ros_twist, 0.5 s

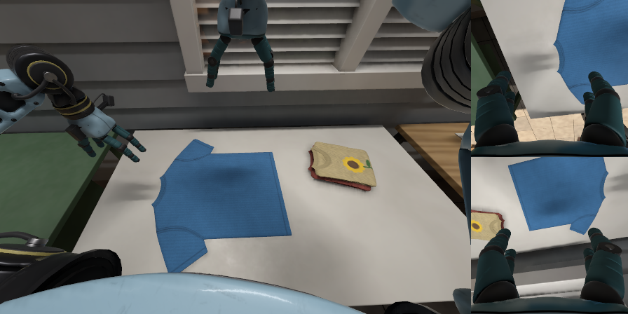R 472 49 412, 0 0 -100, 0 100 0, 112, tips 19 -66 131, 19 66 131, -19 66 131, -19 -66 131. L 368 391 233, 0 0 -100, 0 -100 0, 112, tips 19 66 131, 19 -66 131, -19 -66 131, -19 66 131. Base. Head 8 52. Camera 127 13 579, 61 8 -79, 14 -99 0

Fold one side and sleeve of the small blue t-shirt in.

right_twist: {linear: {x: 0.019, y: -0.019, z: -0.035}, angular: {x: -0.01, y: 0.01, z: -0.17}}
right_gripper: {position: 0.077}
right_thumb: {thumb_x: 0.000, thumb_y: 0.043, thumb_z: 0.000}
right_index: {index_x: 0.000, index_y: -0.041, index_z: 0.001}
right_middle: {middle_x: 0.000, middle_y: -0.041, middle_z: 0.001}
right_ring: {ring_x: 0.000, ring_y: 0.041, ring_z: 0.001}
left_twist: {linear: {x: 0.030, y: -0.015, z: -0.001}, angular: {x: -0.01, y: 0.00, z: 0.23}}
left_gripper: {position: 0.077}
left_thumb: {thumb_x: 0.000, thumb_y: -0.044, thumb_z: 0.001}
left_index: {index_x: 0.000, index_y: 0.042, index_z: 0.001}
left_middle: {middle_x: 0.000, middle_y: 0.042, middle_z: 0.001}
left_ring: {ring_x: 0.000, ring_y: -0.042, ring_z: 0.001}
cmd_vel: {linear: {x: 0.000, y: 0.000}, angular: {z: 0.000}}
head: {pan: 0.00, tilt: 0.00}
